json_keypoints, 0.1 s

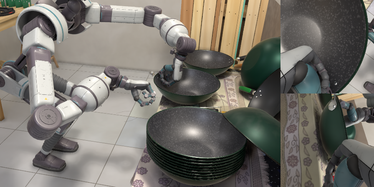R 675 -138 582, 64 -37 -67, 67 70 25, 0, tips 24 46 133, 28 68 136, 8 55 79. L 687 92 624, -80 23 -55, -50 24 83, 0, tips 24 -49 132, 28 -66 135, 9 -54 87. Base. Camera 923 -1478 1347, -20 87 -46, 97 23 2
{"right": {"points": [598.3, -93.4, 662.7, 668.0, -145.1, 579.3, 681.5, -131.2, 584.3], "thumb": [24.1, 45.7, 133.1], "index": [27.8, 68.3, 135.6], "middle": [8.4, 55.5, 79.1]}, "left": {"points": [783.1, 63.9, 690.0, 682.0, 94.1, 631.9, 692.1, 89.2, 615.3], "thumb": [24.4, -49.1, 132.1], "index": [27.7, -66.3, 134.7], "middle": [9.0, -54.5, 86.9]}, "base": [0.0, 0.0, 0.000]}

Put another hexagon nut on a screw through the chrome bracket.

{"right": {"points": [582.6, -71.2, 647.4, 663.3, -128.6, 579.0, 675.8, -113.8, 584.1], "thumb": [24.6, 50.4, 130.5], "index": [28.1, 63.5, 133.1], "middle": [8.4, 54.7, 79.7]}, "left": {"points": [782.5, 64.1, 689.9, 681.5, 94.2, 631.8, 691.6, 89.4, 615.2], "thumb": [24.4, -50.4, 131.5], "index": [28.2, -65.1, 134.5], "middle": [9.0, -54.4, 84.3]}, "base": [-0.1, 0.0, 0.000]}
